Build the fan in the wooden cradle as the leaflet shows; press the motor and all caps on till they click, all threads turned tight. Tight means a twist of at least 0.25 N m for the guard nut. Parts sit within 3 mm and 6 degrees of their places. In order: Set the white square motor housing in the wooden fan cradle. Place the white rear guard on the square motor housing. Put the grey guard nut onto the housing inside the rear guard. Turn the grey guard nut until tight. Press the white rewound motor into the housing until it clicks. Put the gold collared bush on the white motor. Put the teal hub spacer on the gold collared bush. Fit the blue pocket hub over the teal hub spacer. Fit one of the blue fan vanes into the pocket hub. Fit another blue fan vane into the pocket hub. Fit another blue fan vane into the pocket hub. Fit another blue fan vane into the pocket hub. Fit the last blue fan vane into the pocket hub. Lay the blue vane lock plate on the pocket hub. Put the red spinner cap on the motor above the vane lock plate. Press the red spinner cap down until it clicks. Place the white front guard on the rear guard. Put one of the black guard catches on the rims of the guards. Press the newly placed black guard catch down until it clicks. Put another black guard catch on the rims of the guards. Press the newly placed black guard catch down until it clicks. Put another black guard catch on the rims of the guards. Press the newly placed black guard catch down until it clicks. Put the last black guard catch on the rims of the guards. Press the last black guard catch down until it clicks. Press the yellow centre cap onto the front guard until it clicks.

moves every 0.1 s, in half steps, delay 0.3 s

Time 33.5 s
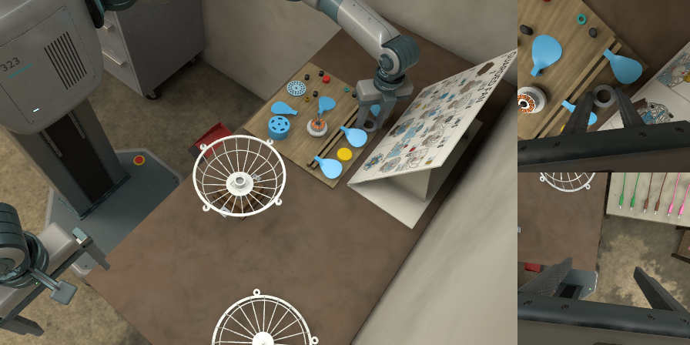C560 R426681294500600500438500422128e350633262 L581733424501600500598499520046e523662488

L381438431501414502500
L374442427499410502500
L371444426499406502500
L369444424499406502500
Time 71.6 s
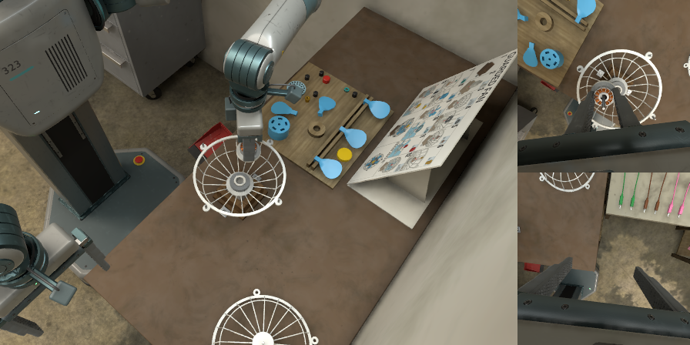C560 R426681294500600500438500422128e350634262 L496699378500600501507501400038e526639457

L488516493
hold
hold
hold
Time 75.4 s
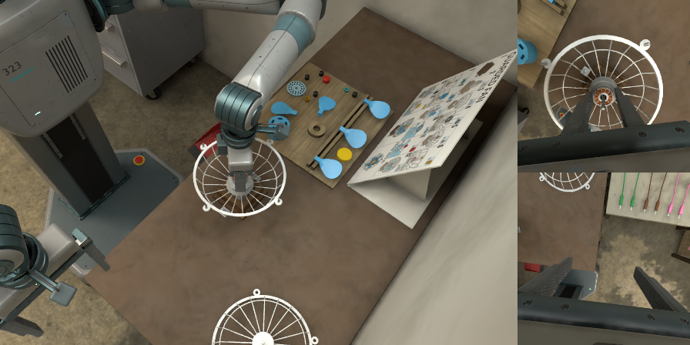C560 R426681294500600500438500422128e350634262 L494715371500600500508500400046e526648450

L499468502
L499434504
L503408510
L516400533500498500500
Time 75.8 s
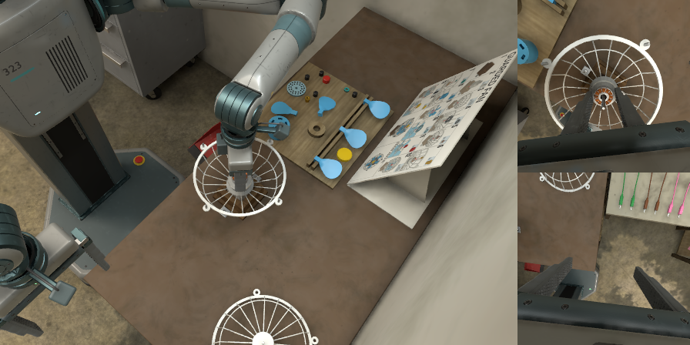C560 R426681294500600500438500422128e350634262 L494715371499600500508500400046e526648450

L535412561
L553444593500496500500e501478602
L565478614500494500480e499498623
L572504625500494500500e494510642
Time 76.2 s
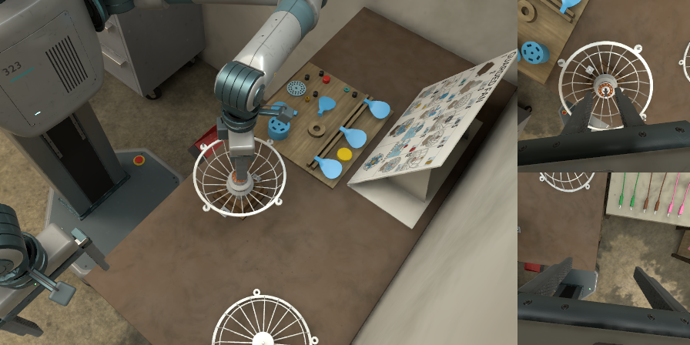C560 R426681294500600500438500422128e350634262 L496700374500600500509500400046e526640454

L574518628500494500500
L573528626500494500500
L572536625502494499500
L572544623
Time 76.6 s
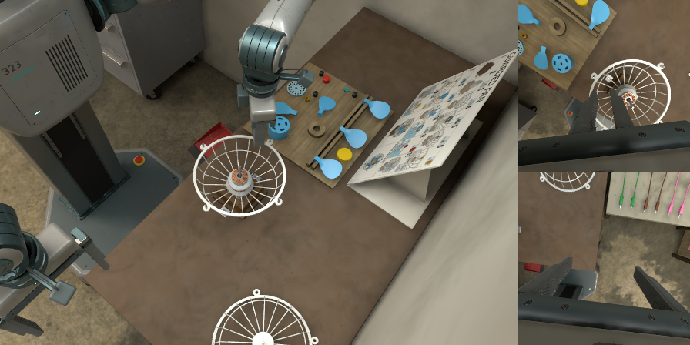C560 R426681294500600500438500422128e350634262 L505697390500600500512500401026e526640470

L571552621502494499500
L569556619
L569560619500494500500
L569560619499494498500
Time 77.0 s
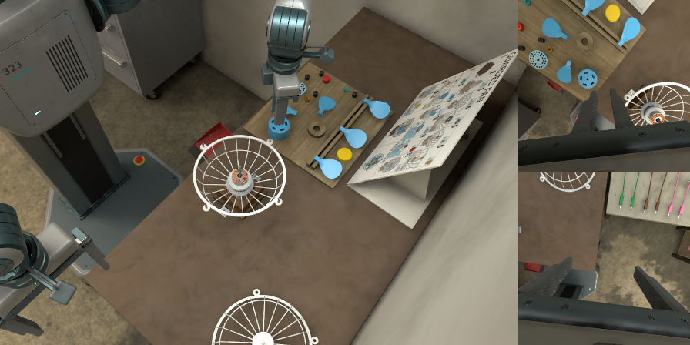C560 R426681294500600500438500422128e350634262 L519705412499600500515500401026e521646497

L568560617e449522595
L565556612501496498500e453514581
L560552603502496499500
L545540581502496499500
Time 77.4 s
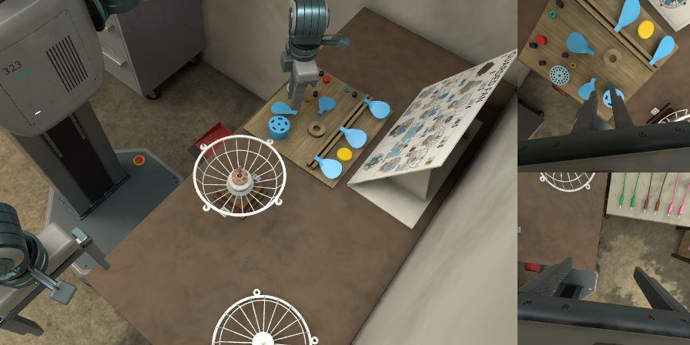C560 R426681294500600500438500422128e350634262 L530714431499600499518499402026e513651514

L532528557
L518516532
L508508519
hold
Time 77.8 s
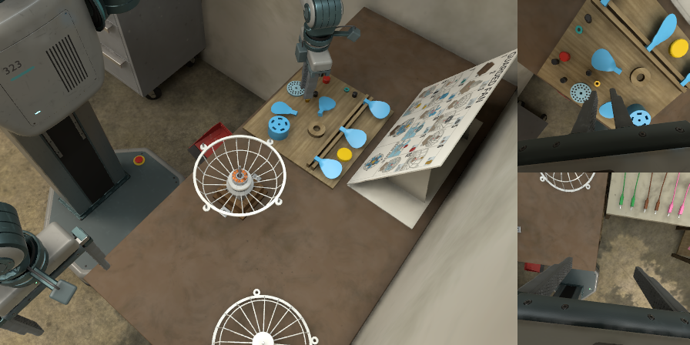C560 R426681294500600500438500422128e350634262 L538721444499600500520500402026e508653522

hold
hold
hold
hold
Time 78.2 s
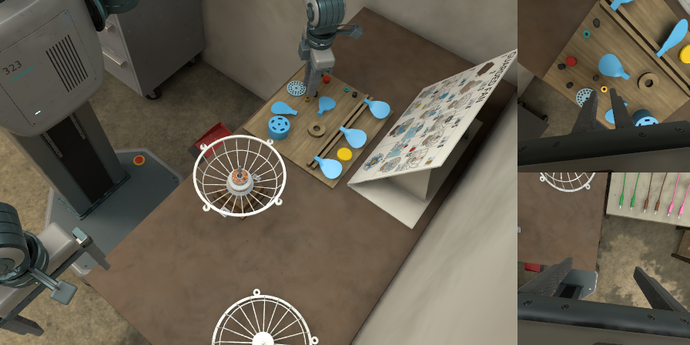C560 R426681294500600500438500422128e350634262 L540723447499600500520500402026e506653525

hold
L497496497
hold
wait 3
L498510501
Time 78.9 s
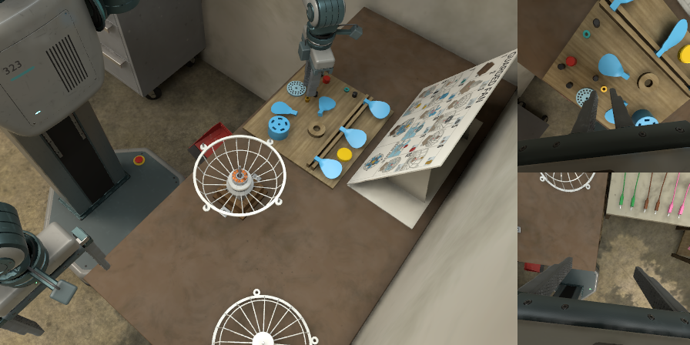C560 R426681294500600500438500422128e350634262 L539723447500600500520500402026e506653525

L500522500
L500540500499498498500
L500548500
L498542501
L498530501
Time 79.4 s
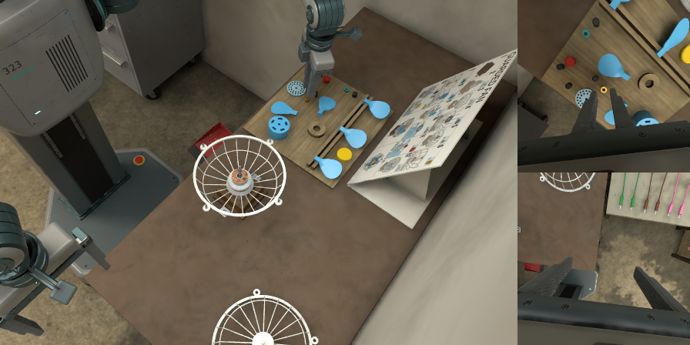C560 R426681294500600500438500422128e350634262 L540725447500600500520500402026e506653525

hold
L498506499
hold
hold
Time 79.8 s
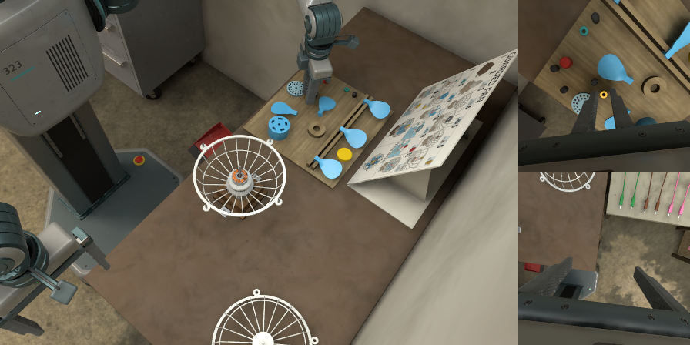C560 R426681294500600500438500422128e350634262 L540731447500600500521500402026e506655524

L498498501500500500496
hold
L496498501500500500496
hold
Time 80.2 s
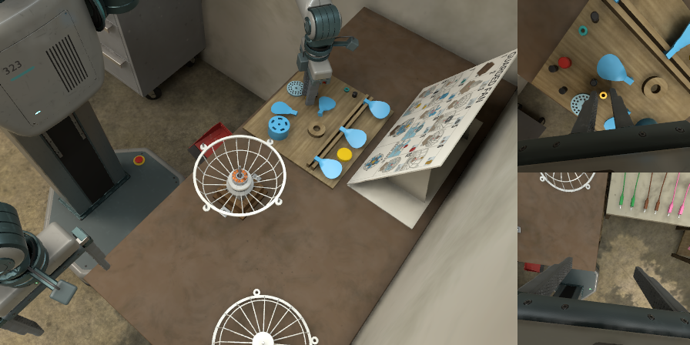C560 R426681294500600500438500422128e350634262 L540732446500600500521500402022e506655524

L498498501500500500496
L498498501
L498498501500500500496
hold
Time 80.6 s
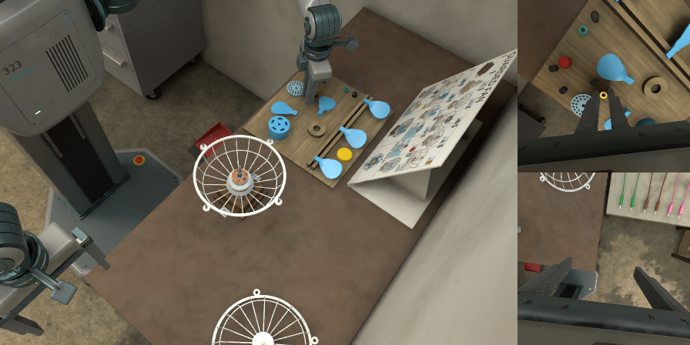C560 R426681294500600500438500422128e350634262 L540732446500600500521500402015e506655524

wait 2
L498482501
L497466497
L485440479
L470422457
Re502502499 L453416426e533478450
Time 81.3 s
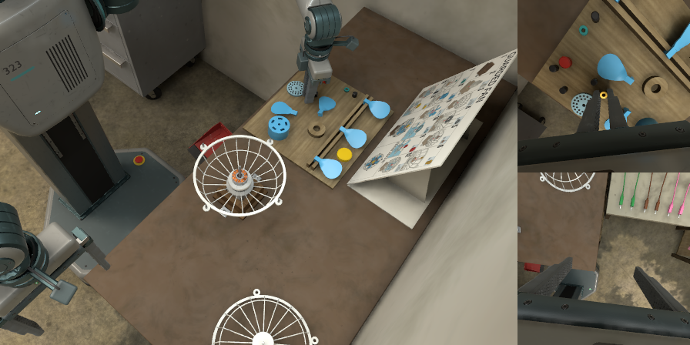C560 R426681294500600500438500422128e350634262 L540730447500600500521500402015e506655525

L438422404e544474431
L429428388
L425432382
L423432381
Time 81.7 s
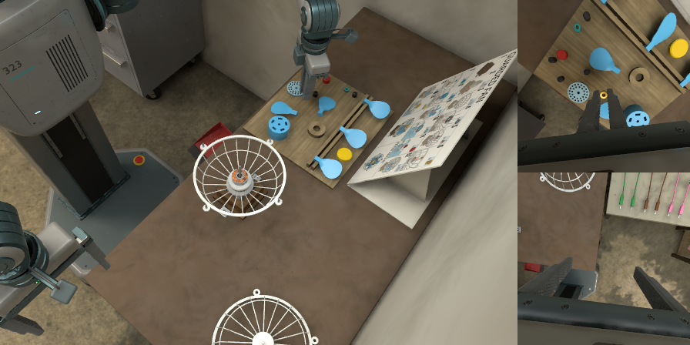C560 R426681294500600500438500422128e350634262 L534719437501600500521500402015e510652519

L423432383
L421434382e545466378
L423436381e540460373
L422440379e533456367
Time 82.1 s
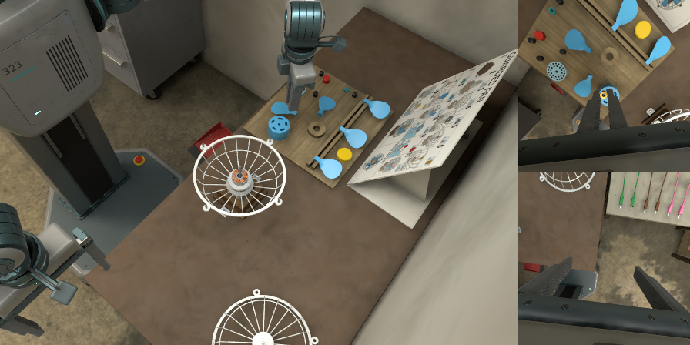C560 R426681294500600500438500422128e350634262 L524709421501600500521500402015e516649507

L422446377
L419456376
L419462374
L419472376
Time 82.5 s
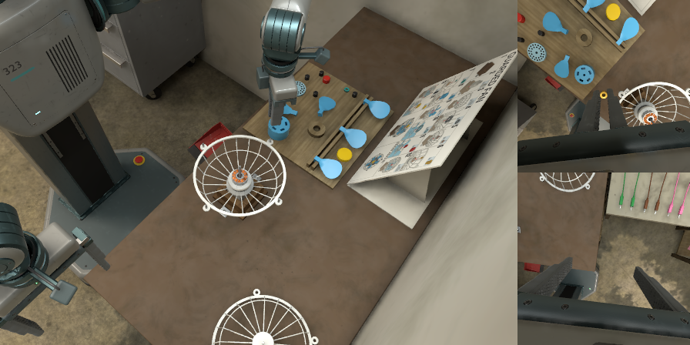C560 R426681294500600500438500422128e350634262 L511699399500600500521500402015e524641482

L424476385e496474361
L439484408
L455490434
L475496464
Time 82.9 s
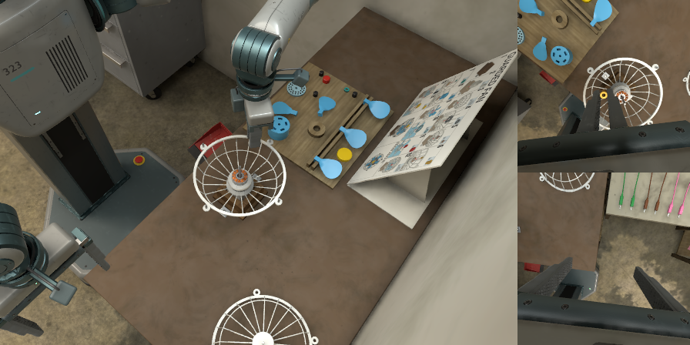C560 R426681294500600500438500422128e350634262 L500694382500600501521501402015e526638464

L487498483
hold
L498498501
hold
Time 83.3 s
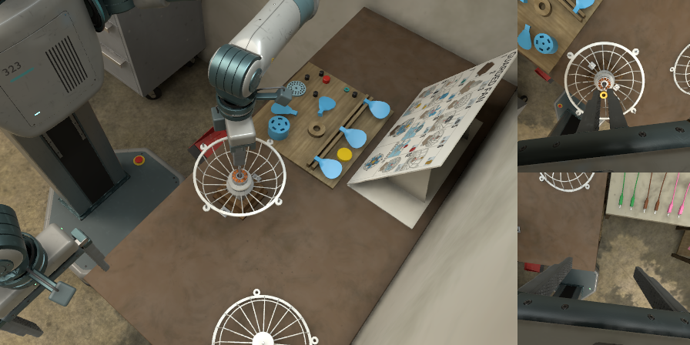C560 R426681294500600500438500422128e350634262 L493693371500600500521500402015e524635449

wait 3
L501500504
hold
hold
L499498504
hold
hold
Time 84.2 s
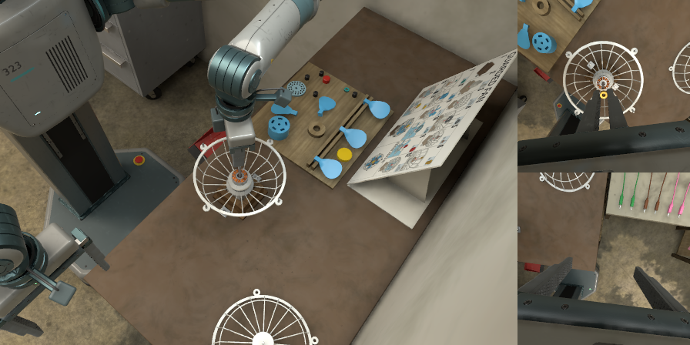C560 R426681294500600500438500422128e350634262 L493693371500600500521500402015e524635449

L503508503
L506518505
L506526505
L503526503
L501524502
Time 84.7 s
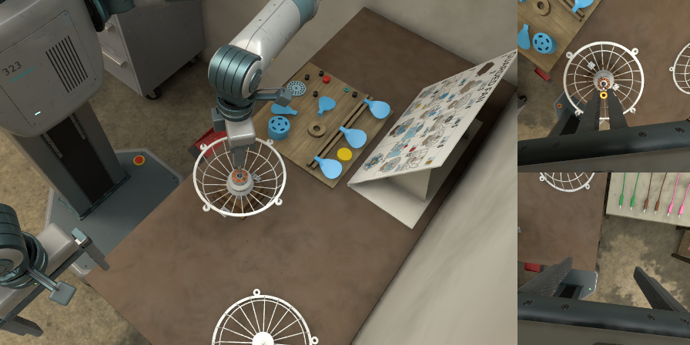C560 R426681294500600500438500422128e350634262 L493693371500600500521500402015e525635449

L499524502
L499532502
L499544502
L499556502
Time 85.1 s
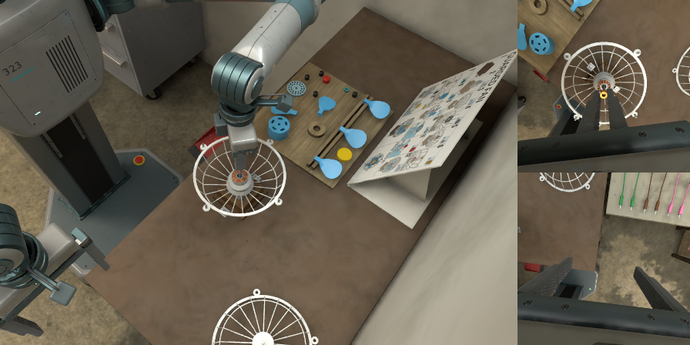C560 R426681294500600500438500422128e350634262 L494698371500600500521500402015e525638450

L499560502
L499550502
L499536502e502520501
L499520502e499506498
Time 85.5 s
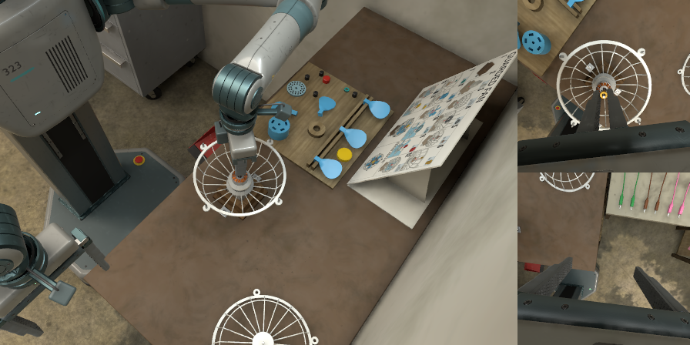C560 R426681294500600500438500422128e350634262 L494706371500600500521500402015e526643450

hold
hold
hold
hold
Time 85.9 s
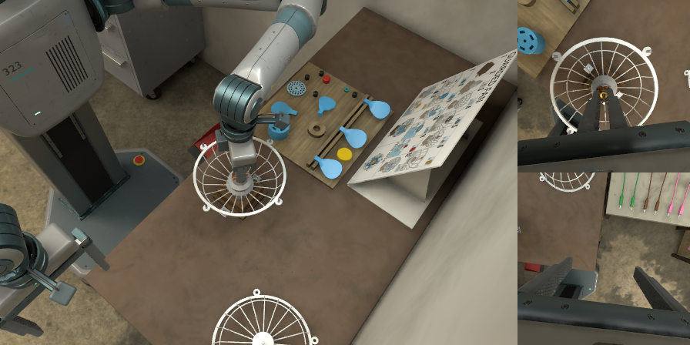C560 R426681294500600500438500422128e350635262 L494711371500600500521500402015e526645450

hold
L499498502500502500510
L499498502500502500508
hold
hold
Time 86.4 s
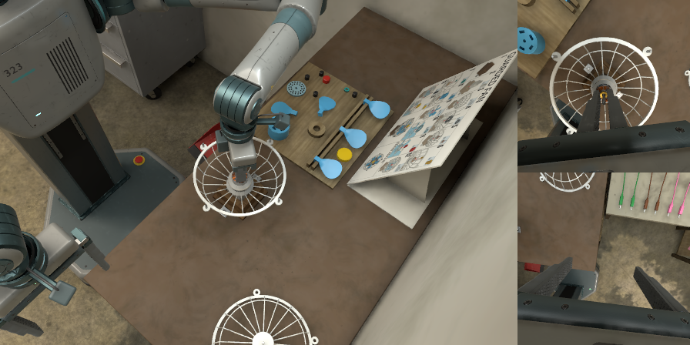C560 R426681294500600500438500422128e350635262 L494711371500600500521500402015e526645450

L499492502
L499480502
L501454504
L504422507
L520412525500502500500
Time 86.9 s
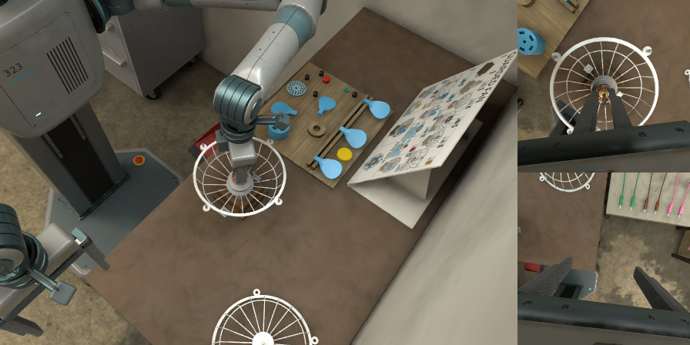C560 R426681294500600500438500422128e350635262 L494711371500600500520500402023e526645450

L546428555500506500500
L569460584500508500500
L587488603500510500500e501506623
L591508611500512500503
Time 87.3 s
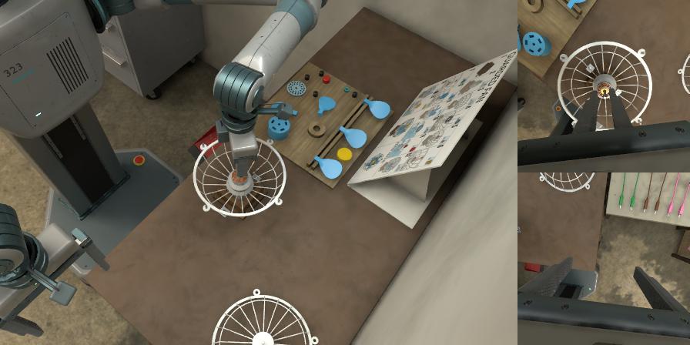C560 R426681294500600500438500422128e350635262 L495702372500600500520500402023e525640451

L594518612500514500500
L593524610500514500500
L593528610500512500500
L591534611502512499500
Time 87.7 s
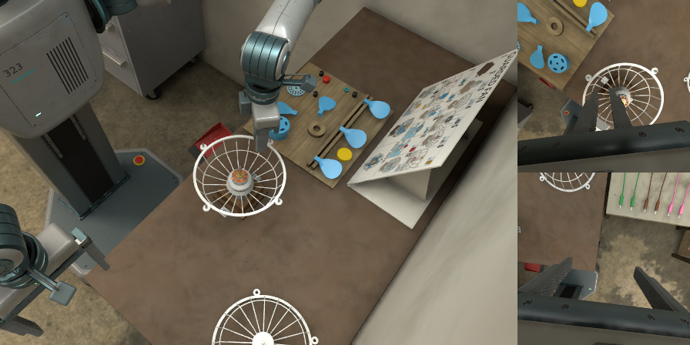C560 R426681294500600500438500422128e350635262 L507697386500600500515500401023e526640469

L591538611502512499500e474528604
L591542609502512499500e473524592
L591544609499512498500e469522591
L590544607499512498500
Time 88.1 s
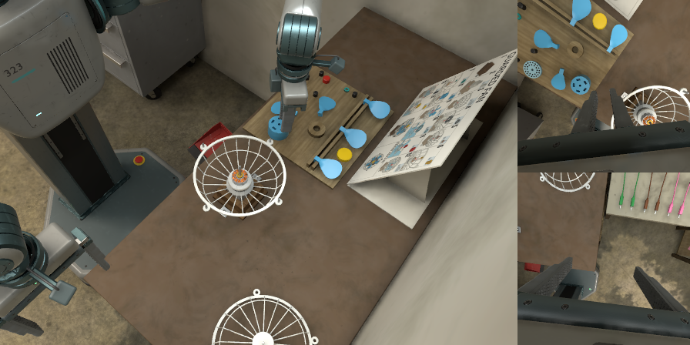C560 R426681294500600500438500422128e350635262 L524703405499600500507500400026e522646492

L588544607499512498500
L590544607501512498500
L590544607501512498500
L590544607501512498500
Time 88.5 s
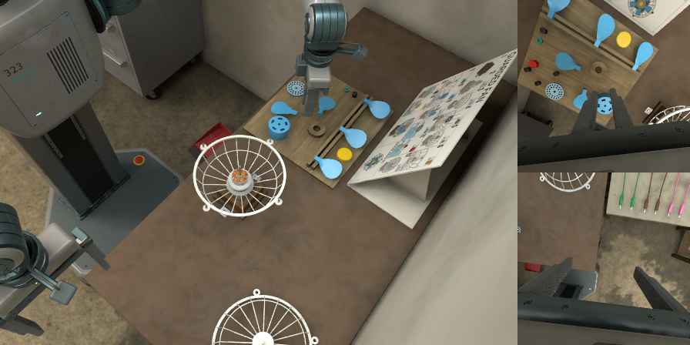C560 R426681294500600500438500422128e350635262 L538710422499600500500500400026e517650506

L590542607500512500500e477510540
L588542605500512500500
L584540600499512498500
L569534586501510498500
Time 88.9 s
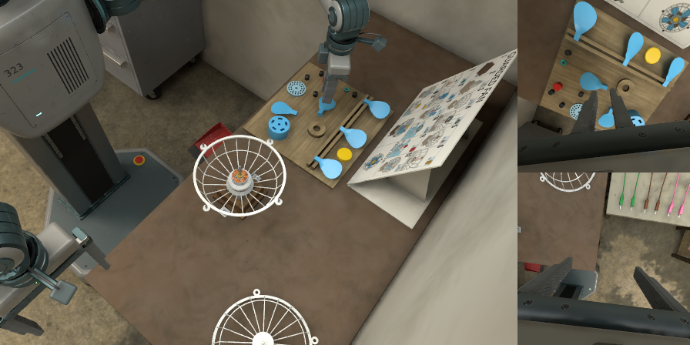C560 R426681294500600500438500422128e350635262 L551716437499600500494500400026e513653513

L550524562
L530512539501504498500
L516506520
L507502510
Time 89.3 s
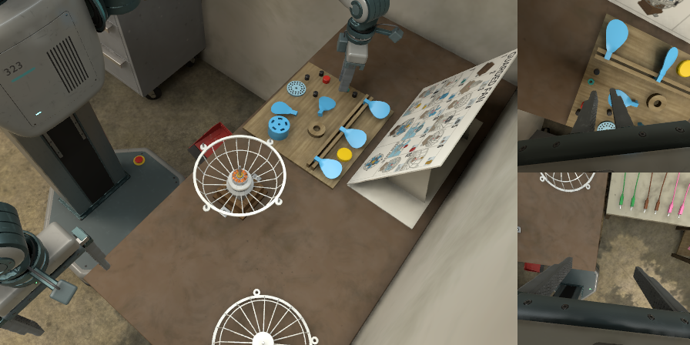C560 R426681294500600500438500422128e350635262 L565723453499600500488499401026e510654518

hold
hold
hold
hold
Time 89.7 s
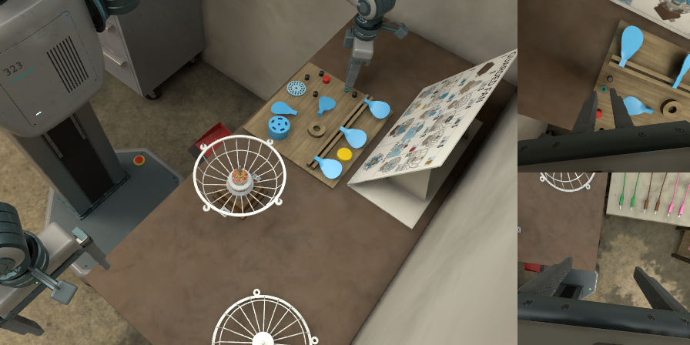C560 R426681294500600500438500422128e350635262 L569725458500600500486500401026e510655519

hold
hold
L497496497
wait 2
L496496499
hold
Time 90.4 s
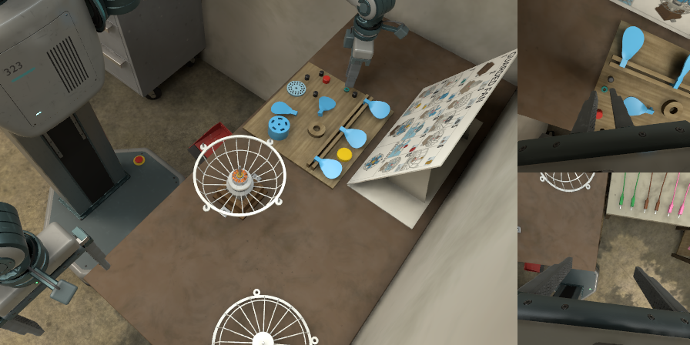C560 R426681294500600500438500422128e350635262 L569725458500600500486500401026e510655519

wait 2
L498510499
L498522499
L498540499500502500500
L498548501
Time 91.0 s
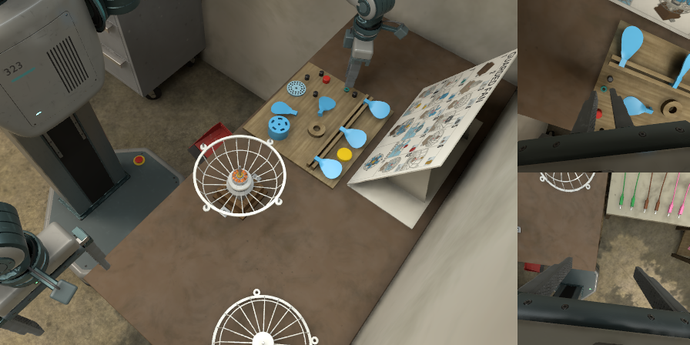C560 R426681294500600500438500422128e350635262 L569725458500600500486500401026e510655519

L498544501
L498530501
L498516501
hold
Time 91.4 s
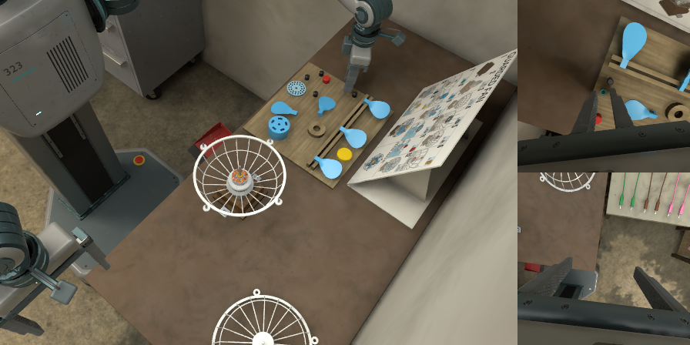C560 R426681294500600500438500422128e350635262 L569731457500600500485500401026e510656519

hold
hold
L498498499500500500496
hold
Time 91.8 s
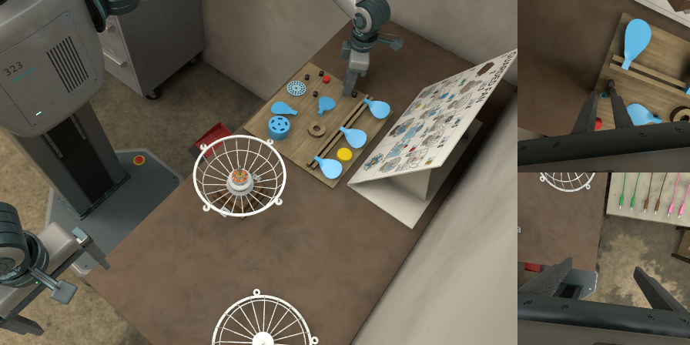C560 R426681294500600500438500422128e350635262 L569735458500600500485500401026e510657518

L498496499500500500496
hold
L498496501500500500496
hold
